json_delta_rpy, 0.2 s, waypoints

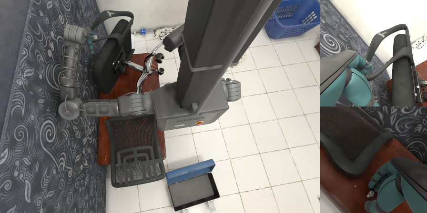R 230 129 384, -1 1 -100, -17 98 1, 27, tips 15 26 125, 24 68 125, 6 68 125, -10 40 66. L 441 457 964, 0 0 -100, -100 0 0, 96, tips 15 12 123, 21 -106 124, 4 -106 125, -13 -107 122. Base. Camera -307 193 1839, 33 -6 -94, -16 -99 1

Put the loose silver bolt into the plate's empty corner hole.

{"right": {"position": {"x": -0.3, "y": -0.1, "z": -0.1}, "rotation": {"roll": 0.0, "pitch": 0.1, "yaw": 0.0}, "grip": 0.26, "thumb": {"thumb_x": -0.1, "thumb_y": 3.6, "thumb_z": -0.5}, "index": {"index_x": 0.0, "index_y": -1.9, "index_z": 0.0}, "middle": {"middle_x": 0.0, "middle_y": -2.4, "middle_z": 0.0}, "ring": {"ring_x": 0.0, "ring_y": 0.0, "ring_z": -0.6}}, "left": {"position": {"x": -0.1, "y": 0.1, "z": -0.1}}}
